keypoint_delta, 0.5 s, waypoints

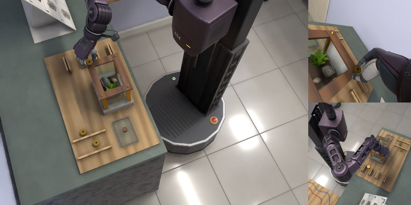R -216 1027 631, 0 100 0, -70 0 -71, 16, tips 12 19 105, 13 56 106, 5 38 58, -8 35 52, -18 34 47. Base. Camera 2066, 2 91 42, 100 -2 0

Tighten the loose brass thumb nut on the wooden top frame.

R500500500493499493509499509t488509500i513491499m500500499r500500499l500500500 B500500500
